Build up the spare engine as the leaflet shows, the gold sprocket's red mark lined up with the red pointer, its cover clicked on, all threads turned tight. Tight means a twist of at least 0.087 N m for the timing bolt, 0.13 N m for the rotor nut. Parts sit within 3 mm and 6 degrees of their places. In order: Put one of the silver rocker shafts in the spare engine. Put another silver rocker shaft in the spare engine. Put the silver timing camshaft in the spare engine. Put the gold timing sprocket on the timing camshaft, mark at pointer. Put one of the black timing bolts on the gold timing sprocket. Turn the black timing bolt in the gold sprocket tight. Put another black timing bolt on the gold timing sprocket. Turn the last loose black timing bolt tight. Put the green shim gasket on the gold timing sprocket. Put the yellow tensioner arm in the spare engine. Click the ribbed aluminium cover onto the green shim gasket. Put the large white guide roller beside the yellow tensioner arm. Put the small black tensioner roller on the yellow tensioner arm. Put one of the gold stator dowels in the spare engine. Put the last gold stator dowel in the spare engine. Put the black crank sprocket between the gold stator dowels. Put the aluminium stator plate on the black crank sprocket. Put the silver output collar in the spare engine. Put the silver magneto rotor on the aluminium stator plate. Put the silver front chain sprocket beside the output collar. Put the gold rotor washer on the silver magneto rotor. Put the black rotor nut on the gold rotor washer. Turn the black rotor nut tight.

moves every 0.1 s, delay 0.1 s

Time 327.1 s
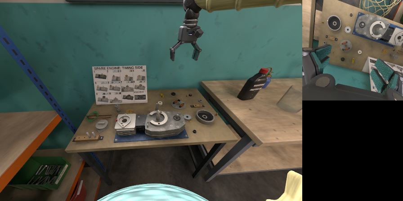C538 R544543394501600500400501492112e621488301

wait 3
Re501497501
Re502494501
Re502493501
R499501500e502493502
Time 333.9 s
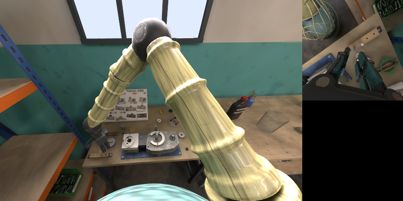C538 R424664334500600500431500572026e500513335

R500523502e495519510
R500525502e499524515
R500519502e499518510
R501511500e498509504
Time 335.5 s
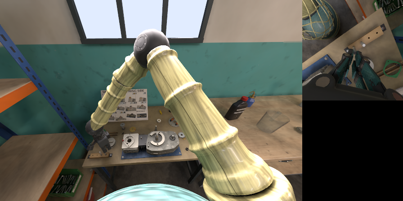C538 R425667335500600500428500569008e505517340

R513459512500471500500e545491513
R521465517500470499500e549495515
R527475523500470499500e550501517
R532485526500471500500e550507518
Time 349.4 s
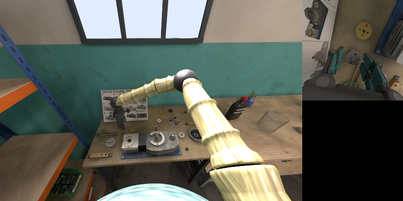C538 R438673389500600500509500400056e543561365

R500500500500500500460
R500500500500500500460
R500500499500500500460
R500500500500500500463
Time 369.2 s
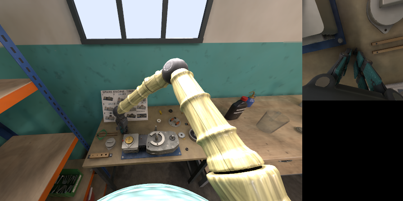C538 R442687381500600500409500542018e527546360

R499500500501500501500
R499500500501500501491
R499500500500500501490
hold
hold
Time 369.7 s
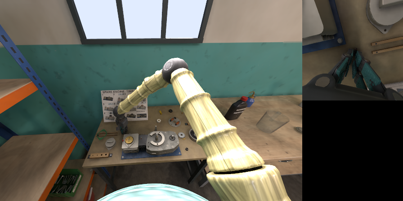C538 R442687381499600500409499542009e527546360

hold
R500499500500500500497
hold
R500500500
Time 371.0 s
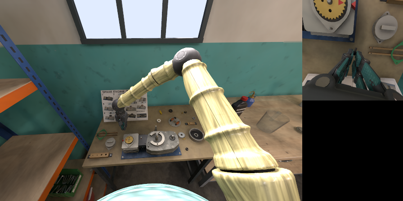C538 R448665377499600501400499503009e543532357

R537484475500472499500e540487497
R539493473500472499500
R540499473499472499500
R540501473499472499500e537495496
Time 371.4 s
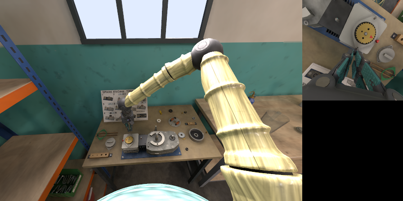C538 R463660366499600501408499461009e559526355

R539502473500473499500e536498496
R530505479500480500500
R518508487499487500500
R508506495499494499500
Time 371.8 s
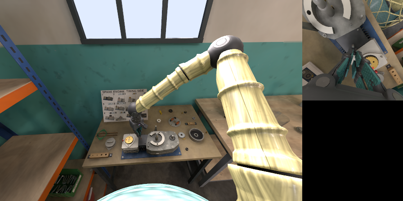C538 R478661356498600501426499433009e571526354

hold
hold
R500500499
hold
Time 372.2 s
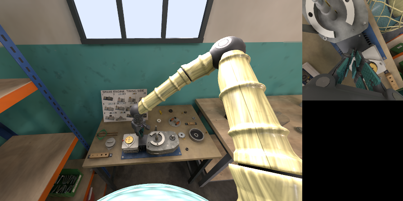C538 R479662356499600500428500430009e571526354

hold
R500501500
R501503500
R501505501
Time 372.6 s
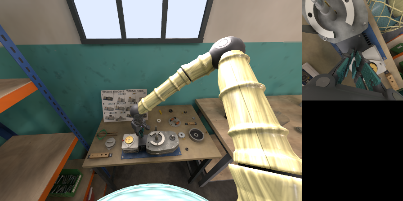C538 R479663355499600500428500430009e571526355

R500506501
R499506500
R500506499
R500507499
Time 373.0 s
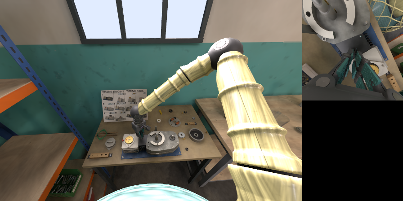C538 R480665356500600500428500430009e570527355

R499507500
R499507501
R499506501
hold
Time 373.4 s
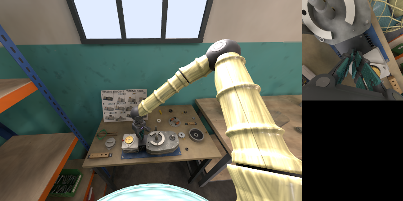C538 R480667356500600500428500430009e569529356

hold
hold
R501499499e502501500
R502497498e504499499
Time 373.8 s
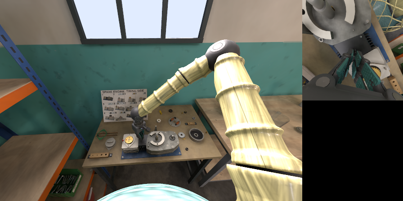C538 R480667355499600500428500430009e569529356

R502493498e505497498
R501488499e505493496
R500486499e505492496
R497486499501500500500e503492496
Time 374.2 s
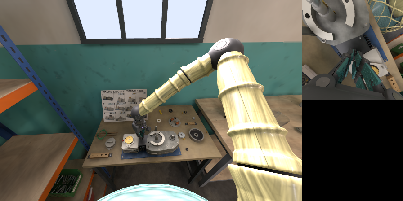C538 R480663355499600500428500430009e572526355

R486489496504500503500
R473492492507500507500
R459493488511500510500e472487497
R452493487513500512500e467491498
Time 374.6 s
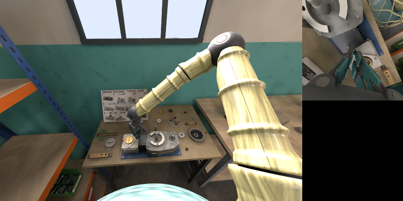C538 R470659352490599510428500430009e564521353

R459499489511500511500e471498501
R473505492508500509500
R487506496
R496502498
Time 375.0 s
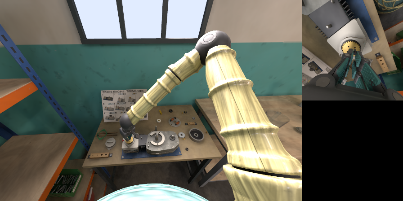C538 R457660348479595522428500430009e555522354

hold
hold
R500501500
R500503502499500499500
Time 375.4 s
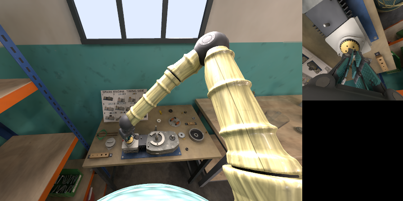C538 R457660348478595522428500430009e555523354

R501504503497500498500
R501504502496500497500
R500504502496500497500
R500504501
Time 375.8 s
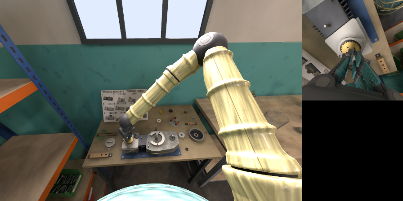C538 R457662349482597517428499430009e553523354

R500503500
R500503500
R500504500
R500505500
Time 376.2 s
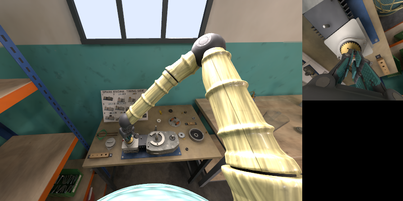C538 R457664349482597517428499430009e553524355

R500505501
hold
R500500500
hold
hold
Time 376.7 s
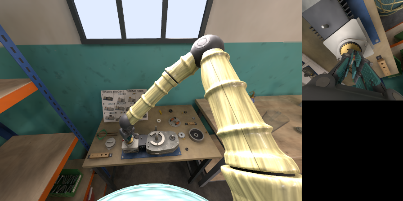C538 R457665349482597517428499430009e552525355

hold
hold
hold
R499500500500500500507
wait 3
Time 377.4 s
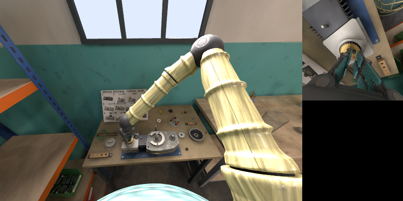C538 R457665349482597517428499430016e552525355

R500500500500498500500
R499499499499488499500e485480490
R498497498498476497500e471465480
R496496496498469496500
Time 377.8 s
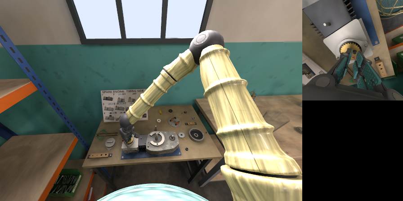C538 R457664349482598512442499419016e546517350

R497497495499467496500
R500499497499466496500
R500500497499464496500e515521512
R498501494500460495500
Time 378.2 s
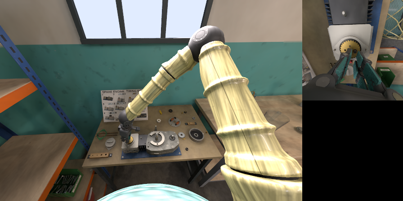C538 R456663347484599501490500401016e549521353

R498501492501458495500e510524512
R500502493501455495500e506522510
R502503494502457495500e501516507
R501501496502473497500
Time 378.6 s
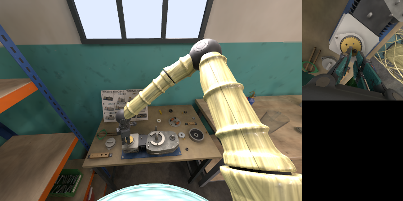C538 R456664344493600496552500414016e552529357

R500500498501490499500
hold
hold
R500501499
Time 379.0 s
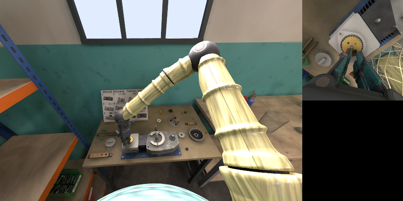C538 R456664344494600496559500419016e552530357

R500501498500500500484
hold
hold
hold
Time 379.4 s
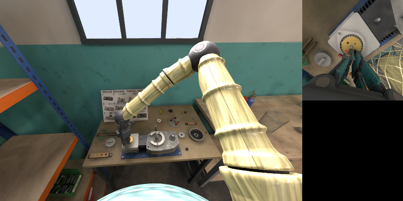C538 R456664343494600496559500419007e552530357

R499500501500504500500
R498500503500521500500
R497500505500539500500e487486493
R498500507500548500500e484483491
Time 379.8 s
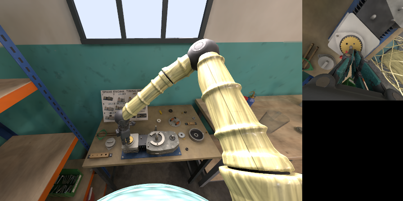C538 R456664345493600498532500405007e549527356

R499500508500550500500e481480489
R501500508500550500500e478478487
R502500507500550500500e476477485
R503500506500551499500e474477484
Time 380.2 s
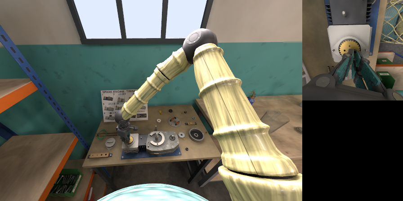C538 R456664348493600503459500409007e541518350

R505500505500553499500e472477482
R506500504500554500500
R507500502500555500500
R508500501499556499500e466479477
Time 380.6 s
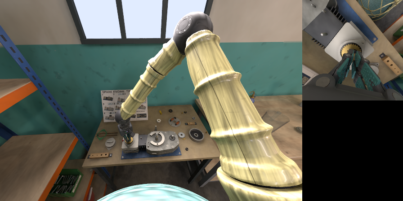C538 R459664351497600507406499467007e528507341

R508500499499557499500e467482477
R508500497500559499500e466484475
R508500494500559499500e465485474
R507500492500559500500e467488475
